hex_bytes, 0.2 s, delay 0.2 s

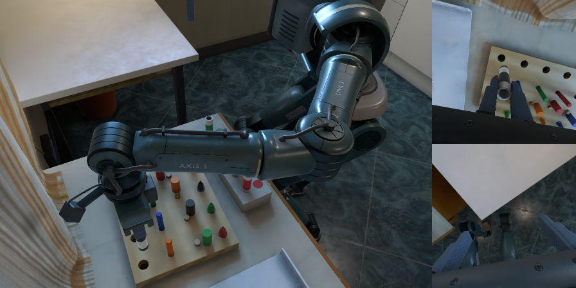R -74 505 1033, 0 100 0, -7 0 100, 110. L -137 569 319, 0 100 0, -43 0 90, 19. Base. Camera 727, 1 74 68, 100 -1 0

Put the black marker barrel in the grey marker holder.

80080080080080080000062B9787EE800800800DC0800800800
